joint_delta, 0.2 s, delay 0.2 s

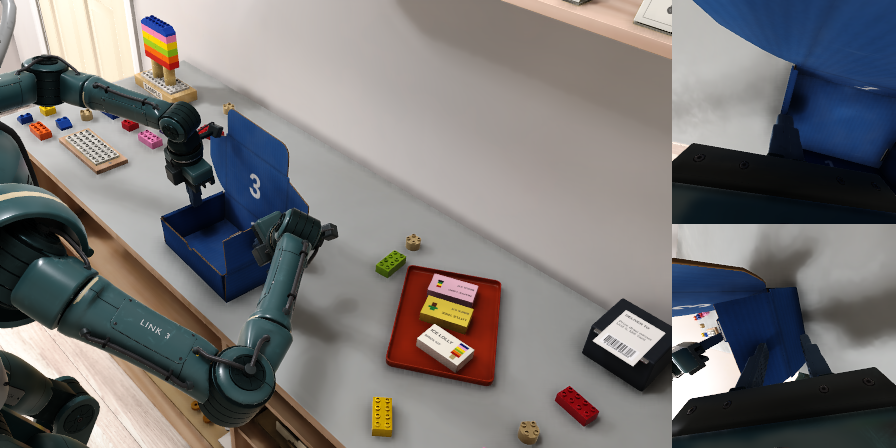R joints 43 51 -48 101 90 -66 38, 481 -161 102, 16 64 -76, -3 -76 -65, 45. L joints 78 25 -89 92 70 -89 66, 496 97 86, 14 11 -98, -2 -99 -11, 0. Torso joints 397. Base. Camera -123 -966 954, 55 57 -61, 73 -68 3

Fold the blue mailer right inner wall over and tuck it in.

R509462478500452509542500 L495500497496497507498500 B500500500
